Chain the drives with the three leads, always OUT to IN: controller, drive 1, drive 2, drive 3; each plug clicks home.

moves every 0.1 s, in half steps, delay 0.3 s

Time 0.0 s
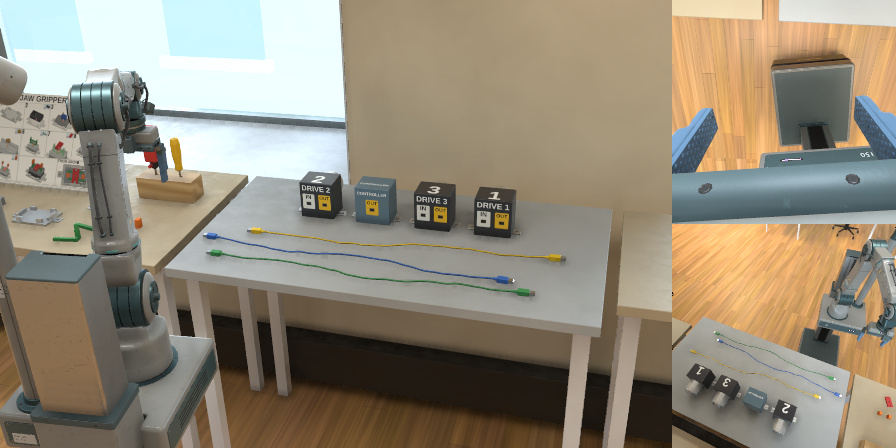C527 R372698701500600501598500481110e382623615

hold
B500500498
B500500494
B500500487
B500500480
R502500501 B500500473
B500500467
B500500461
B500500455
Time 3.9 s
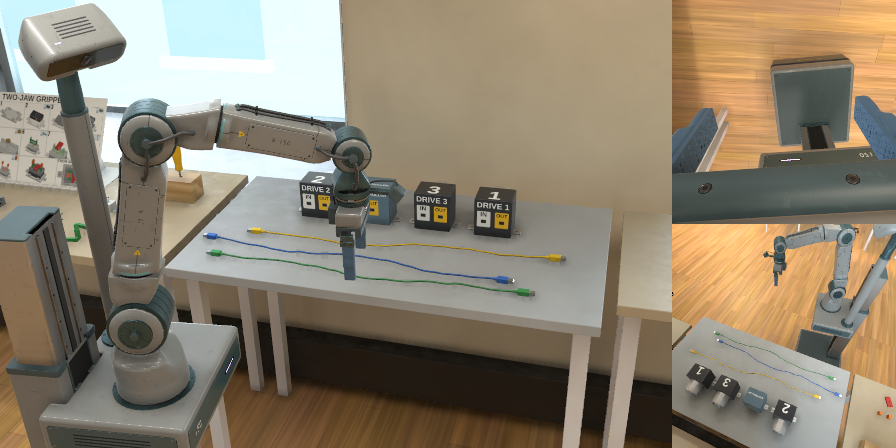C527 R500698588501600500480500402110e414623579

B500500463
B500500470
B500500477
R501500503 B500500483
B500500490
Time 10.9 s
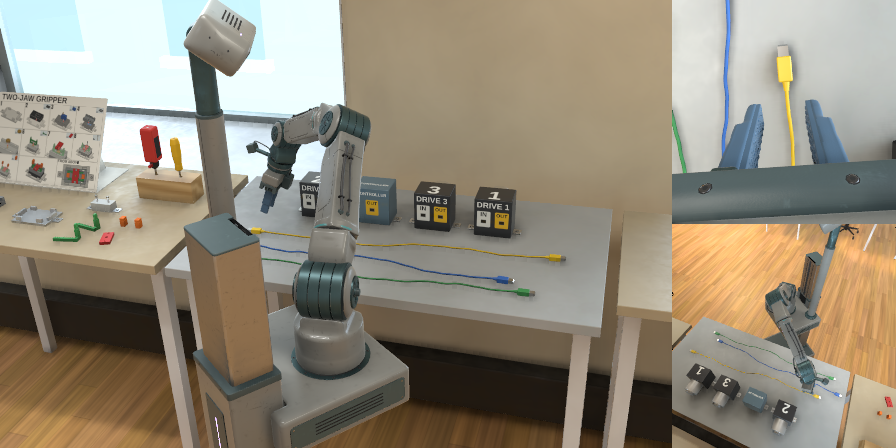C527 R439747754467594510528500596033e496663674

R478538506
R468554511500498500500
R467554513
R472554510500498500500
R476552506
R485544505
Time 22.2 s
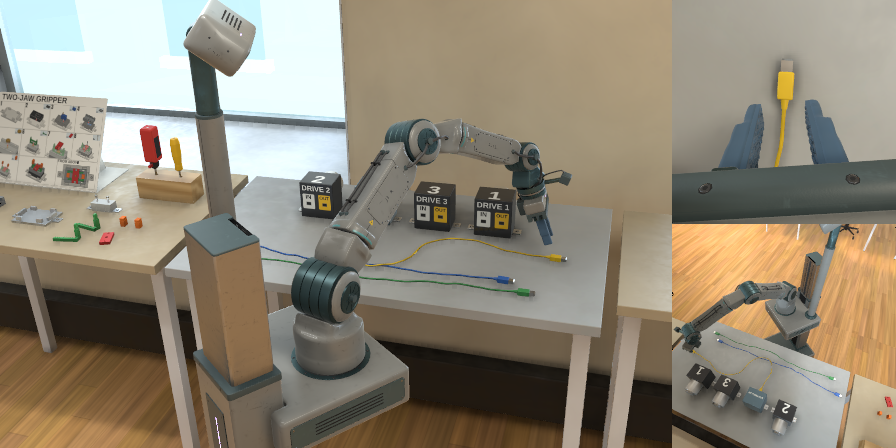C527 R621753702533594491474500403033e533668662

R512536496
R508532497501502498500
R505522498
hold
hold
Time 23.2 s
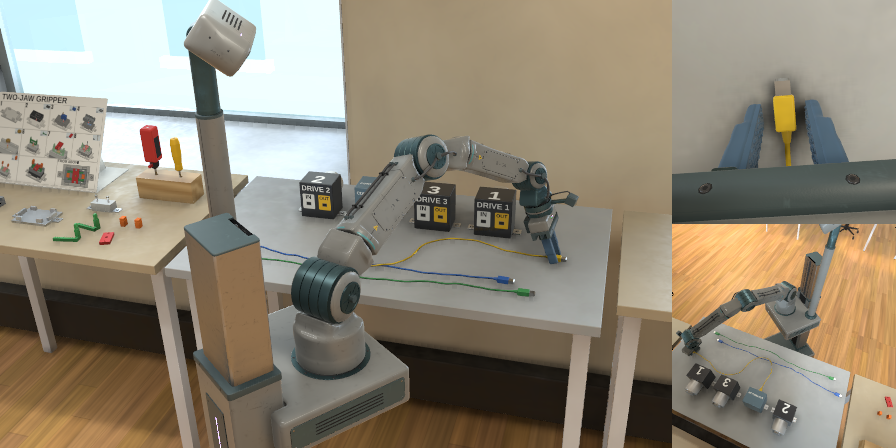C527 R626766701532594487462500408033e538678666

hold
R497480501500496500500
R492458503500492500500
R487442506500478500500
R482442508499462502500
R474446511499452502500
R464450514499448502500
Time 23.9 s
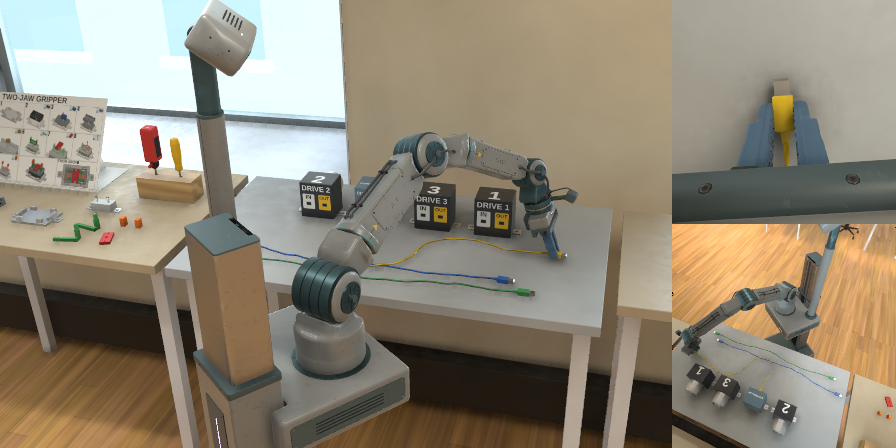C527 R625762701532594488464501407015e537675665

R454462518502446501500
R447474520502446501500
R442488520499446502500
R438494520499446502500
R437500522499446502500
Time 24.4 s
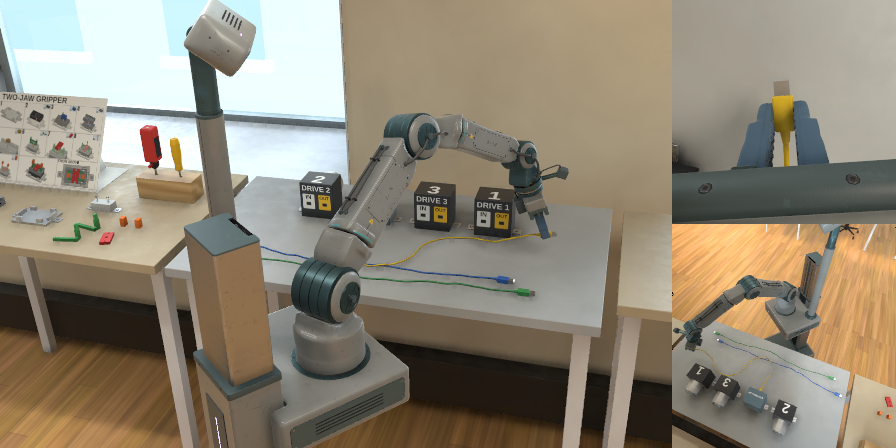C527 R616749705534594503508500400015e530657655

R438500520501448503500
R437502522499448502500
R438502520500446500500
R435502521500446500500
R436502520501446503500
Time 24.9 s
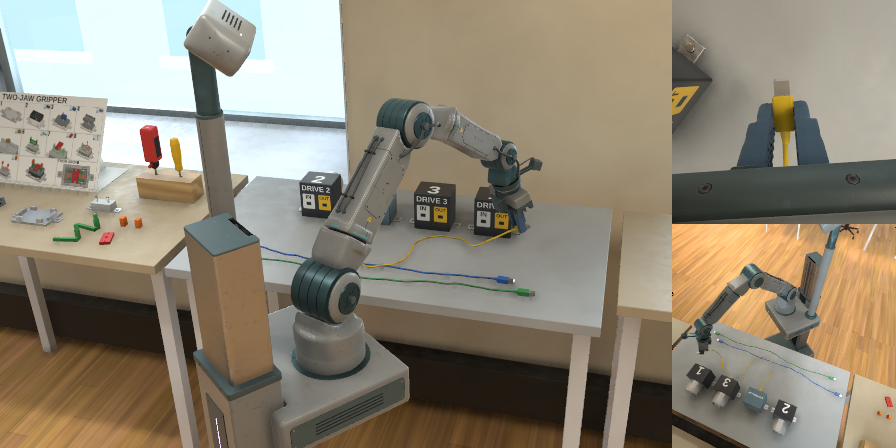C527 R602748710529594516548500412015e528650649

R438506525501446503500
R443510529499448502500
R454520535499454502500
R470528542499462502500
R490532541500476500500
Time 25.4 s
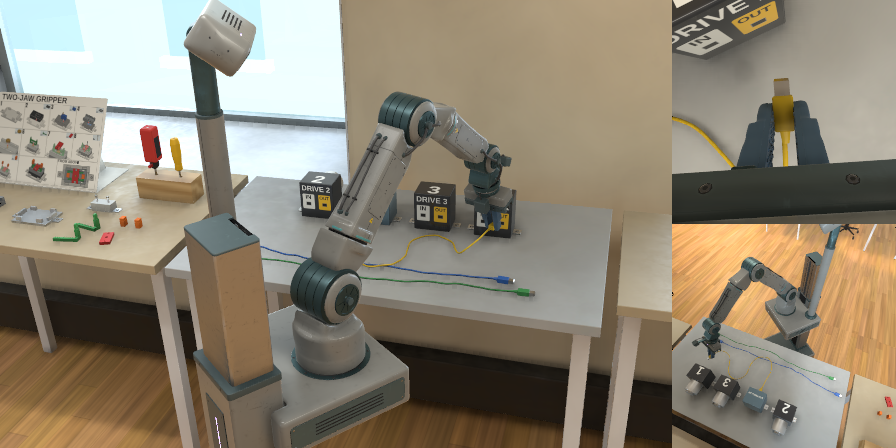C527 R587749716518594527583500443015e529646642

R503530536
R504518521
hold
hold
hold
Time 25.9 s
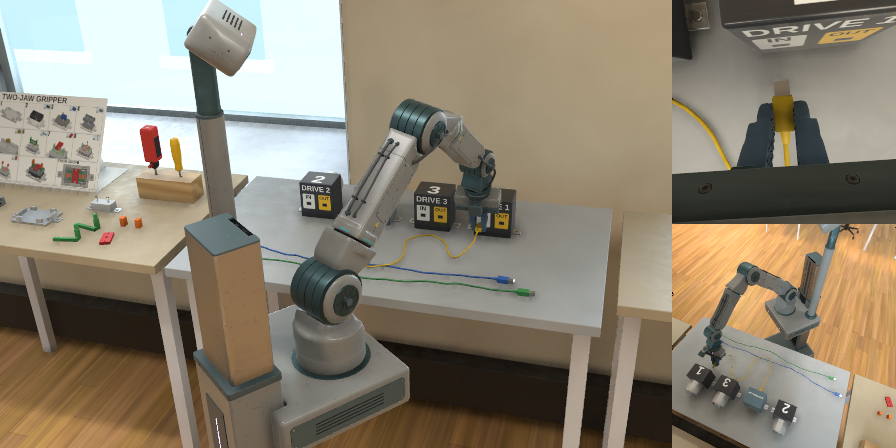C527 R581755725510595530595500468015e534652646

hold
R501500503
R504500506502498501500
R507500509
R507500509503498499500
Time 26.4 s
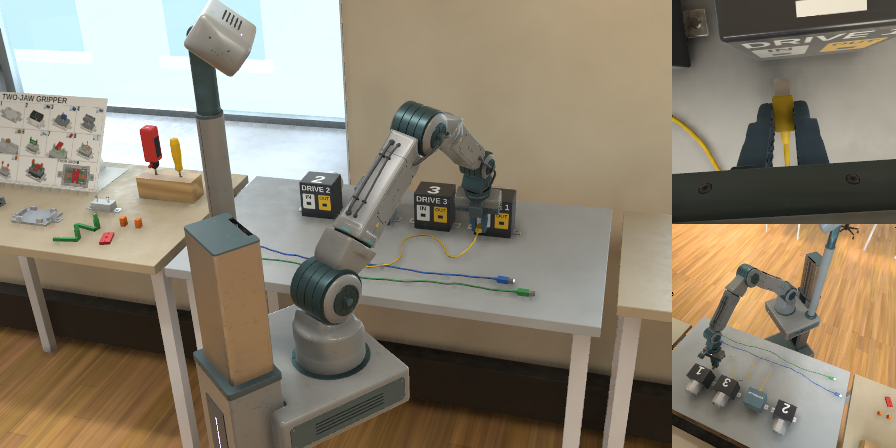C527 R581756727510595530595500468015e535653647

R506500511503500499500
R504500512
R506500513
R504500512
R504500510
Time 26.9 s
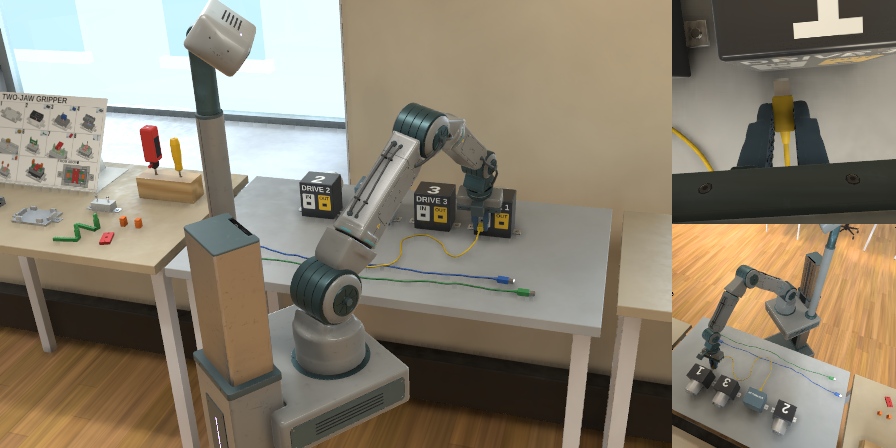C527 R582756729510594532595500469015e536654647

R504500512
R504498512
R505498515
R504498517
R505498515
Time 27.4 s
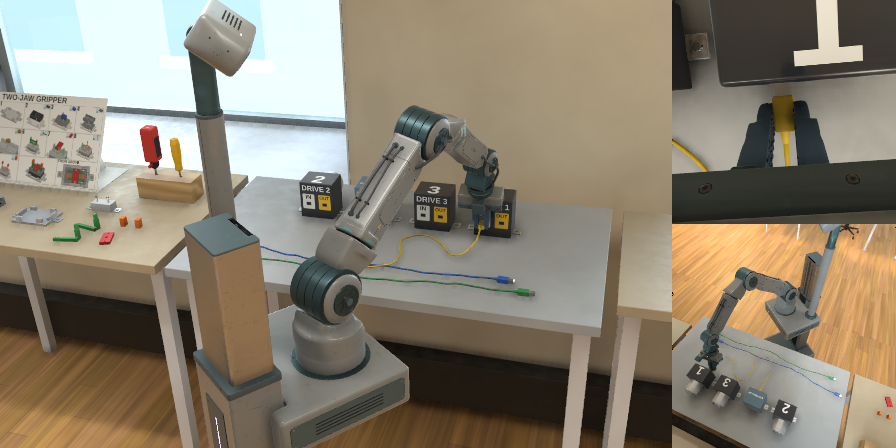C527 R583756731510594532595500469015e537656649

R505498519
R506500522
R507500520
hold
hold
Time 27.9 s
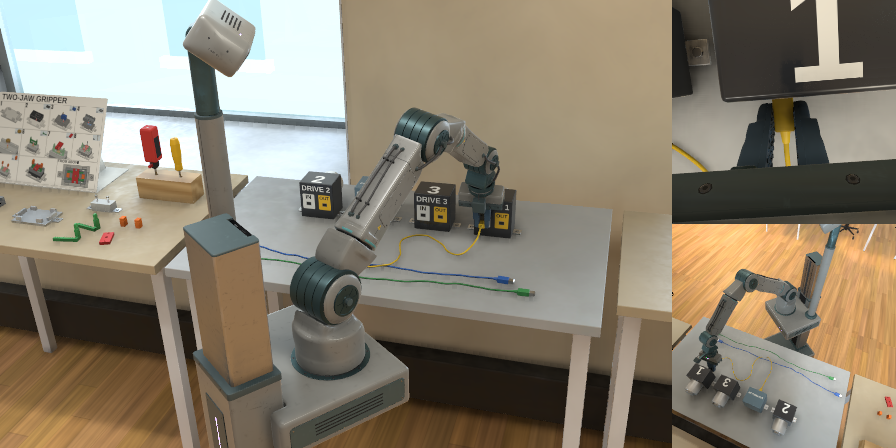C527 R584756733510595530595500469015e537658651

R502498505
R499498497
hold
R499498497
hold
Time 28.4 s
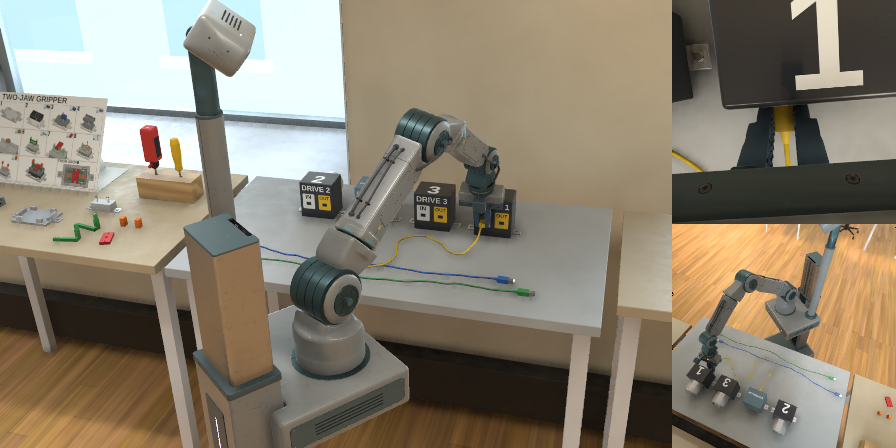C527 R584756734510594531595500469015e537658651

R499498497
hold
R499498497500500500518
R501498498
hold
R500500500
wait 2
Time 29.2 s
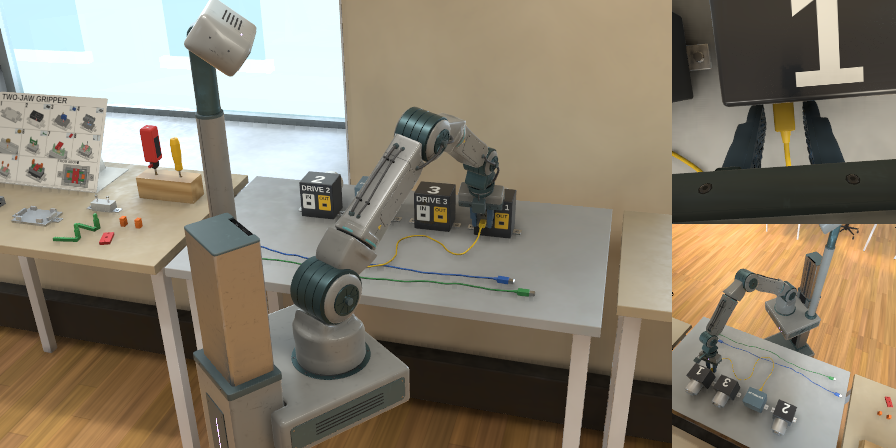C527 R584756733511594532595500469033e537658650

R499490493
R494474478
R492462467500506500500
R493462458500518500500
R496468455500534500500
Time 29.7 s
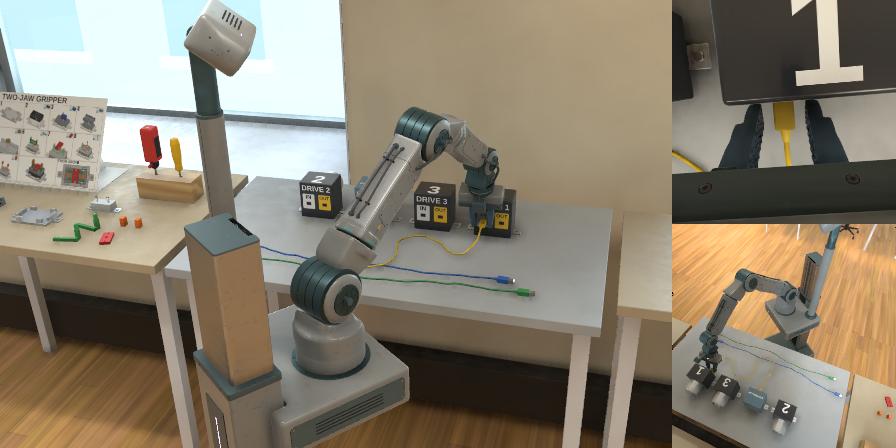C527 R584756733510594532595500469033e537657650

R497476449500548500500
R501482444500554500500
R503490443500556500500
R504496441498556499500
R504498441498558499500
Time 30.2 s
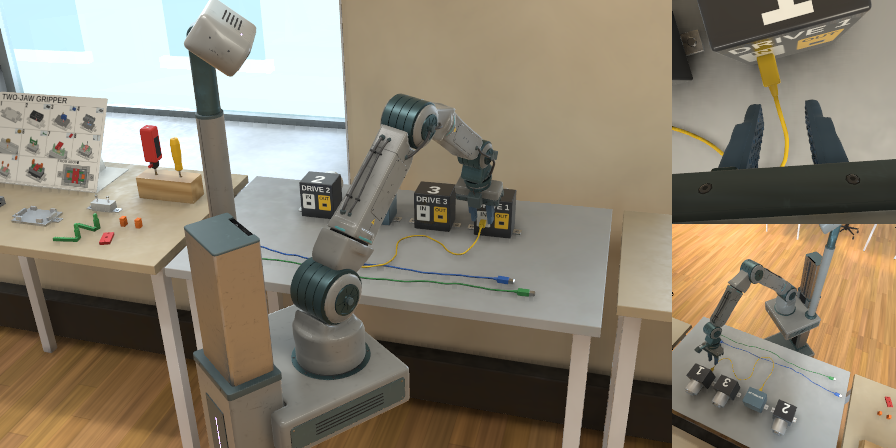C527 R582747723517594530586500450033e528647644

R502500441498556499500
R505504439498556499500
R503506439500556500500
R503508439500558500500
R503510439498558499500
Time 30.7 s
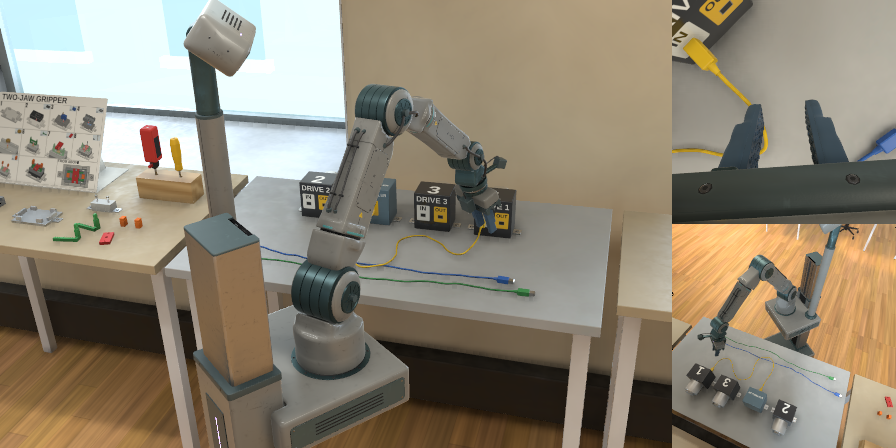C527 R583746708529594518552500415033e516641645

R502512441498556499500
R502514442498556499500
R500514440500556500500
R501514444500550500500
R499514448500538500500
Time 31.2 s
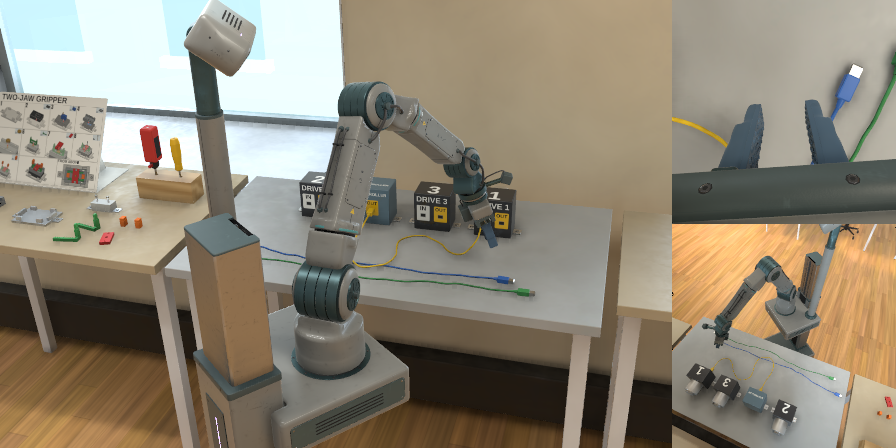C527 R584748693534594502506500400033e508640649

R500510461498524499500
R499506480
hold
R500500500500500500500
hold
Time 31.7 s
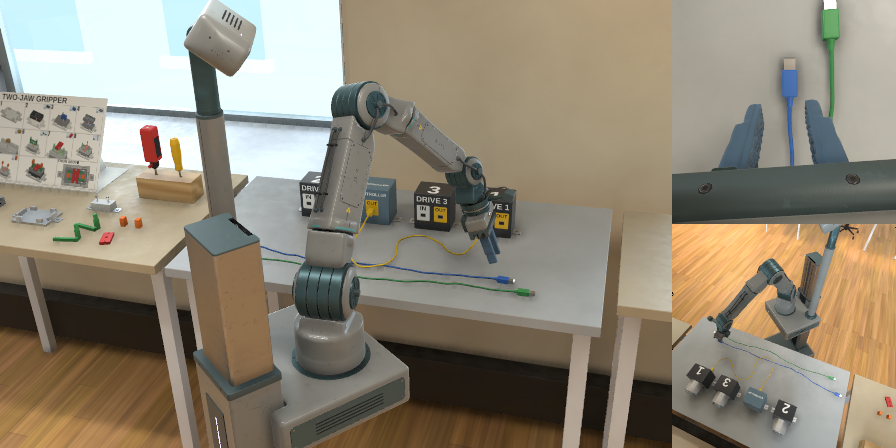C527 R583752680533594490468500405033e505641651

R503502499
R508520497500502500500
R515538495500506500500
R519550495500508500500
R519550495500506500500
R514544493
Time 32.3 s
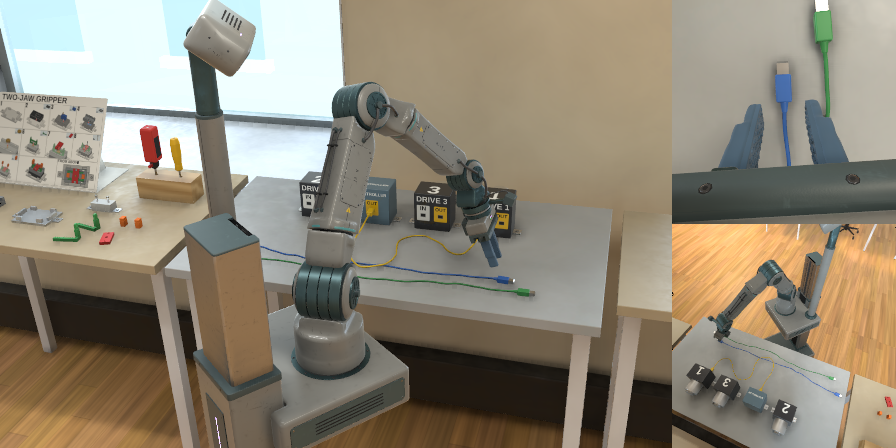C527 R584754679532594488466500406033e506642652

R510534497
R505520498
hold
hold
R498498499500500500467
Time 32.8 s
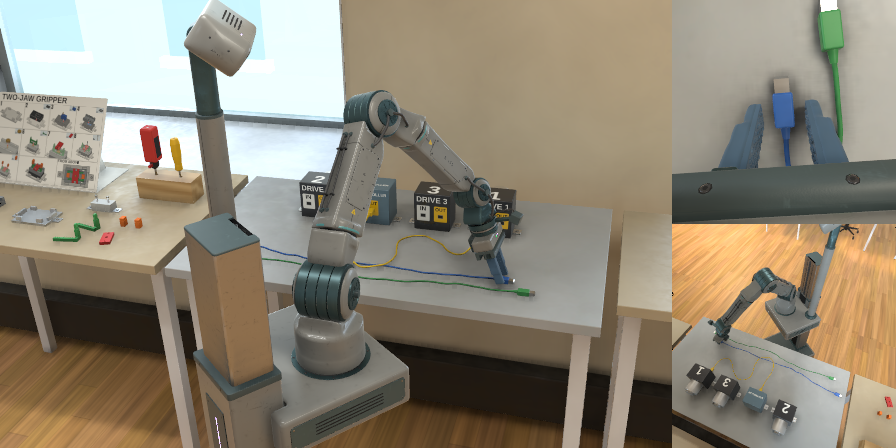C527 R588765678532594487463500407033e511649658

hold
R500500500
hold
hold
hold
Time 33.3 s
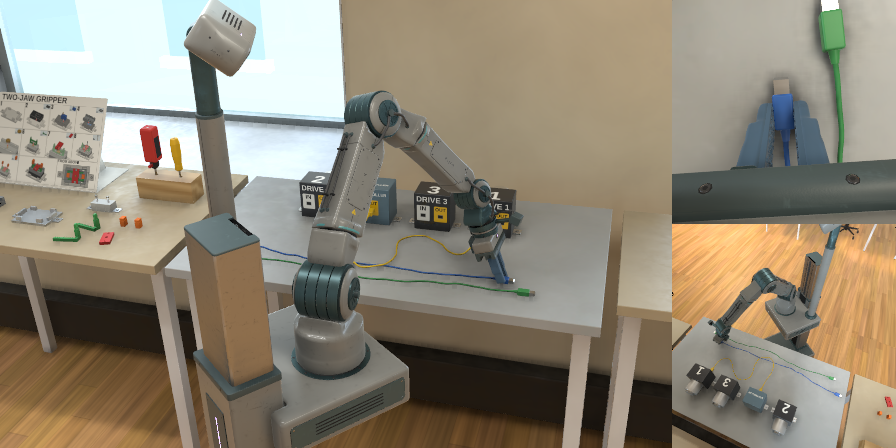C527 R588765678532594487463500407015e512649658

R500482504500498500500
R501464509500492500500
R501450513500478500500
R502452516500462500500
R503454520500452500500
R504458527502448501500
R502462538502448501500
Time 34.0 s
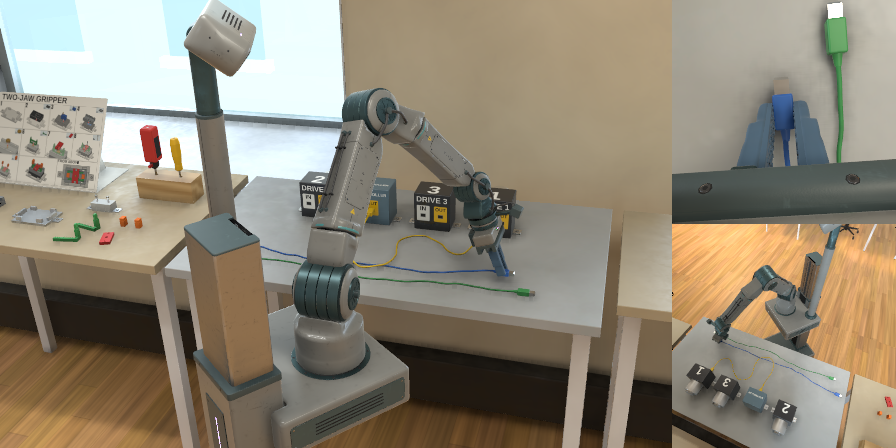C527 R588758680533594490472500404015e510644653

R504470545500446500500
R501478550500446500500
R503488551500446500500
R503494553501446503500
R504500555502446501500
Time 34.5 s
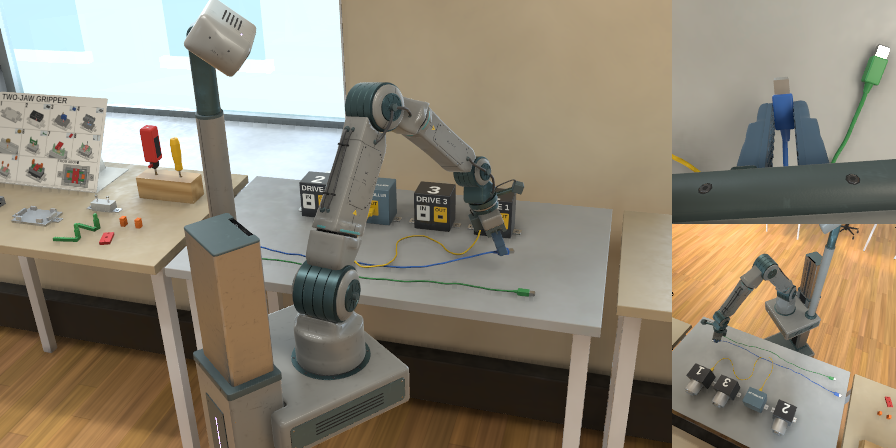C527 R589750687534594505513500401015e513639645

R502502555502446501500
R500504554500446500500
R503504553500448500500
R503506553502448501500
R503510551502446501500
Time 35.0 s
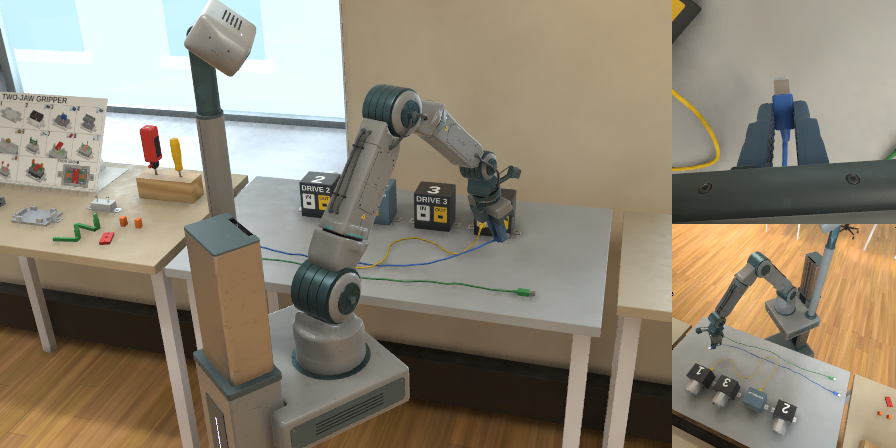C527 R590748701528594520557500418015e522641640

R503512551502446501500
R505518547500454500500
R506522543500462500500
R508524540500478500500
R508524533502490501500
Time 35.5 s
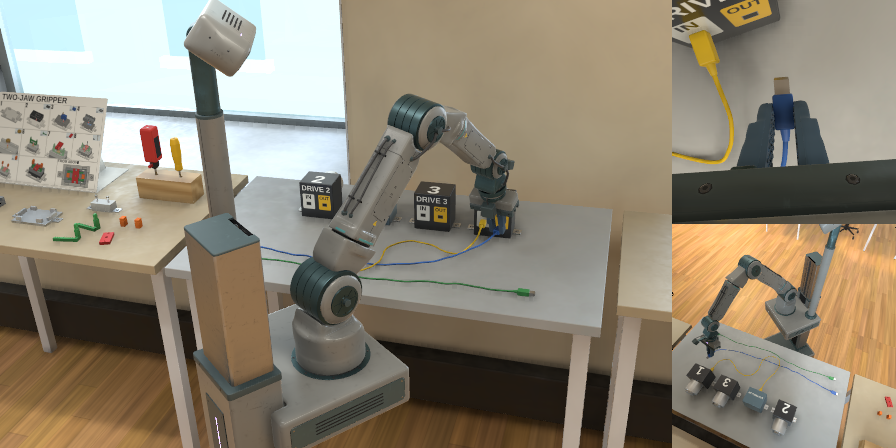C527 R591750714517594530588500452015e535647638

R505516519
hold
hold
hold
R500500500
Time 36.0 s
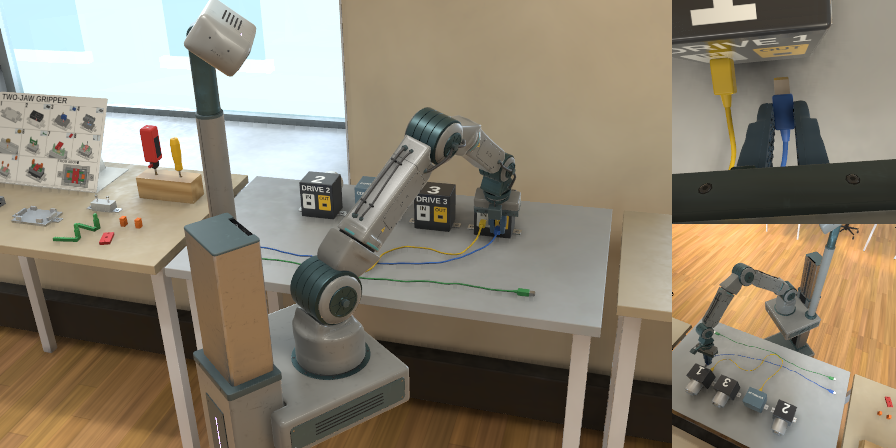C527 R592756723510594533595500469015e542656642

hold
R501500503
R503500508
R504502510
R506502511
R506502511
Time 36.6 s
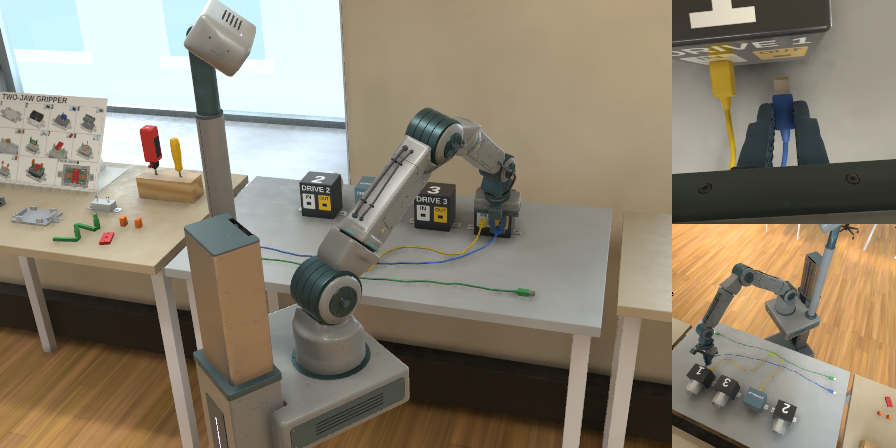C527 R593755723511594533595500468015e542656642

R506500511
R504500510
R504498510
R504500510
R504500512
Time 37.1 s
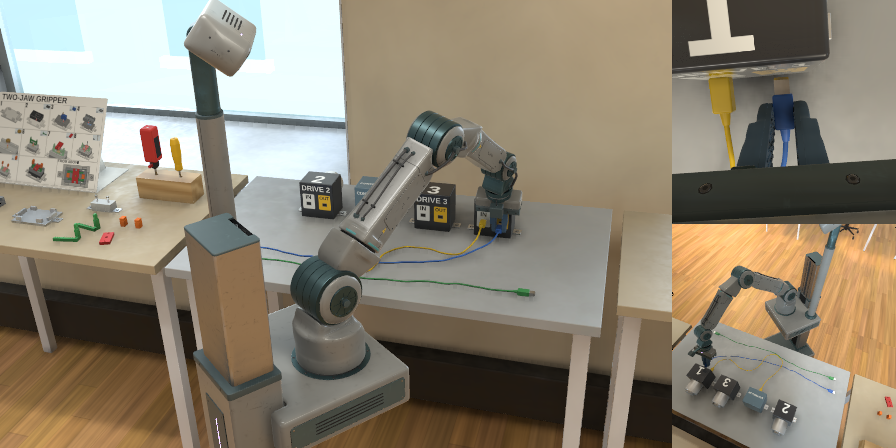C527 R594756726511594533595500468015e543658644

R503502514
R505502515
R505502515
R506502517
R506502522
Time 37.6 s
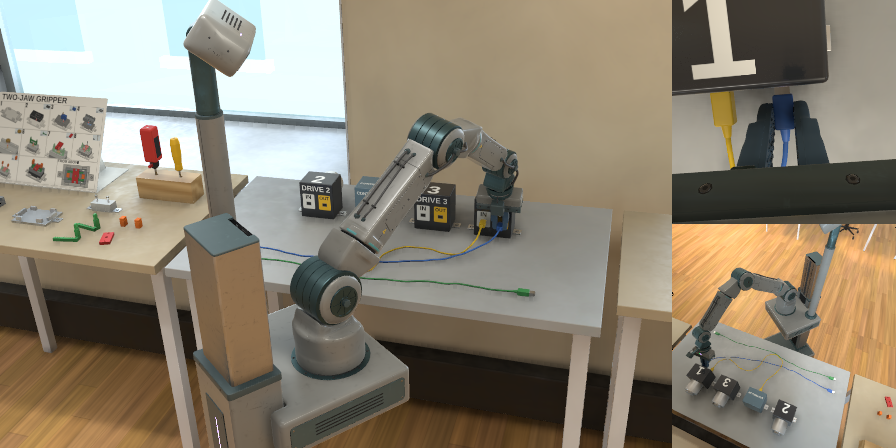C527 R595755728511594533595500468015e543660646

R506502524
R504502517
R504502517503500497500
hold
hold
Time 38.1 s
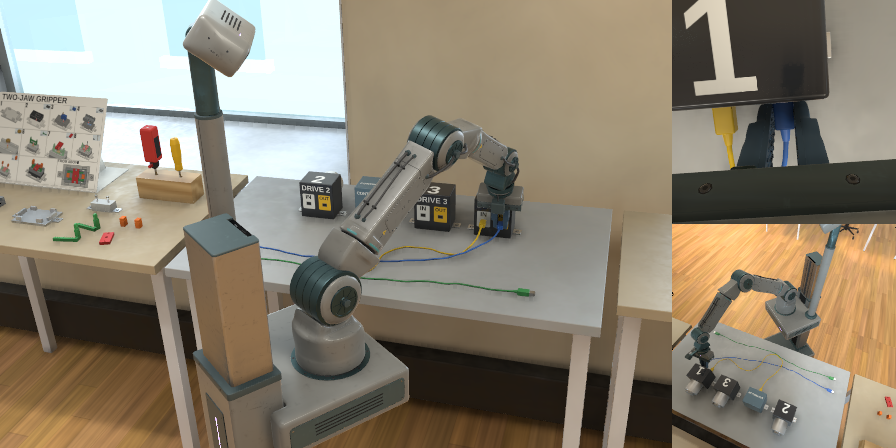C527 R595755730510594531595500468015e544662647

R501502507
R499502497
R497502497
hold
hold
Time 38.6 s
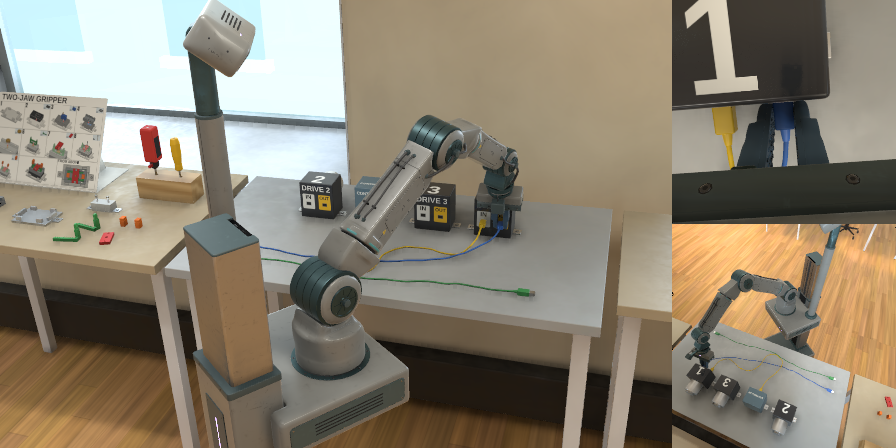C527 R595755730511594532595500469015e543662647

R499500497499500502518
R501500498
R502500501
R498496499
R491480484
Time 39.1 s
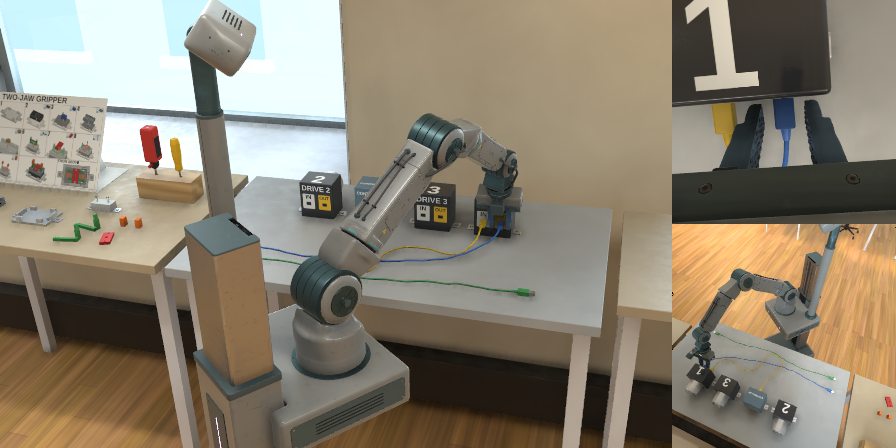C527 R595756729511594533595500468033e543660646

R477458467500496500500
R444450462500490500500
R406456471500482500500
R378474488500474500500
R367486498500470500500
